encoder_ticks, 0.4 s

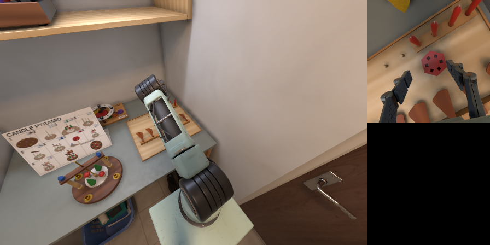R joints -1 69 -27 62 36 42 -15, 723 -161 85, 24 -7 -97, -29 -96 -1, 82. Torso joints 434. Base. Camera -13 92 789, 56 -35 -75, -53 -85 0
2042,2835,1740,2748,2457,2522,1879,82,434,0,0,2048

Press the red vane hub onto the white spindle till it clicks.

2065,2873,1743,2699,2456,2524,1879,82,434,0,0,2048
